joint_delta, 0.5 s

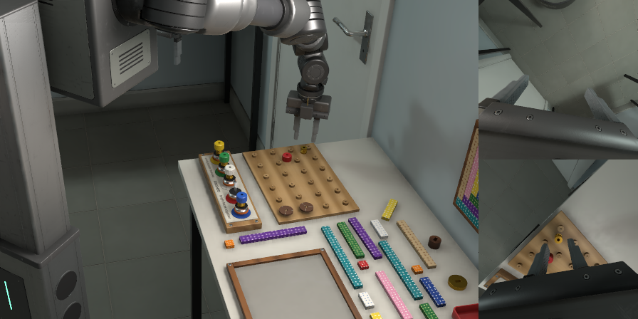R joints 71 16 -120 39 -53 13 -72, 614 -306 64, 0 0 -100, 25 -97 0, 36. L joints 38 -6 -6 65 -3 -103 11, 633 172 170, 0 0 -100, 0 100 0, 110. Torso joints 888. Camera -801 -832 1010, 73 37 -57, 48 -88 3

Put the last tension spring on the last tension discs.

R446440450357537575478491 L500500500501500499500500
